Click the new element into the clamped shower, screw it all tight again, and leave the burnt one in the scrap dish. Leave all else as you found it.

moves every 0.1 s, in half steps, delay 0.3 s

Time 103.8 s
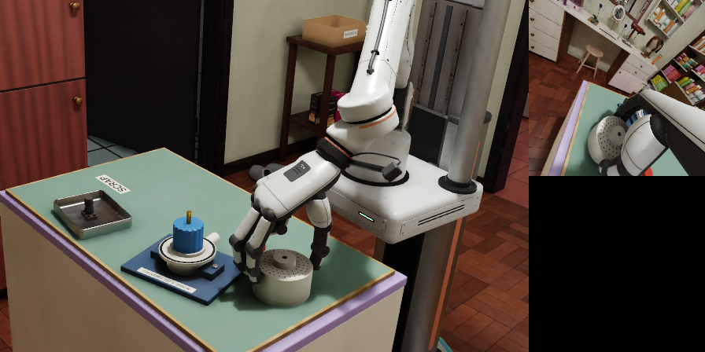C524 R519646496500600500408500461092t521509676i534622678m509623678r486557592l470555583e569528599

R499476503500502500500r500501496l501501497
R497452503i499491500r500501496l500501497
R491424504500504500500
R481404507500506500500r499501496l500501497
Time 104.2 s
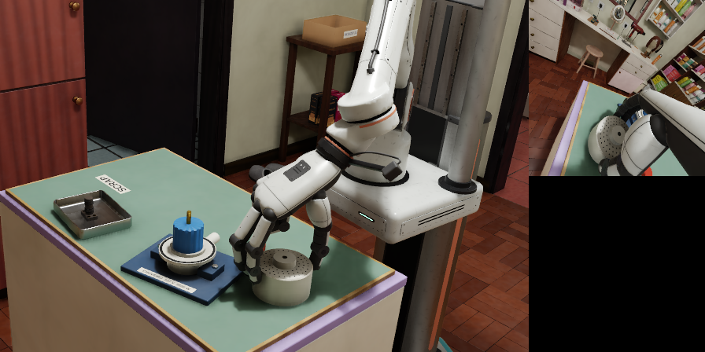C524 R519646496500600500408500461091t522510677i534622678m509623678r486557586l470557578e569528599

R460402512500506500500
R440412518
R424426520502504499500t500517499r500502499l500501498
R415438523500506500500
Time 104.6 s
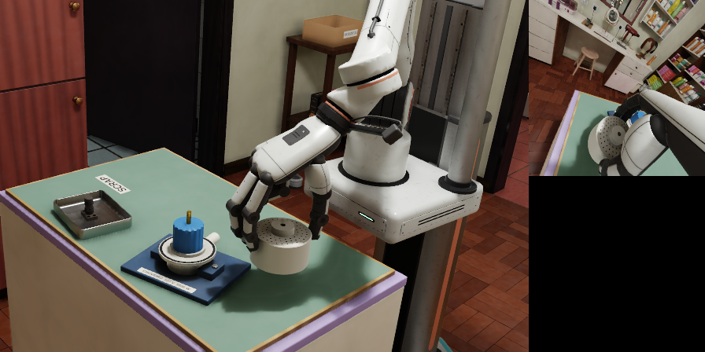C524 R516628497500600499407499464091t522510677i534622678m509622678r486558582l470558574e570526606

R407460526500506500500
R401480527501506502500r499502499
R401504527501506502500
R411526525499506503500
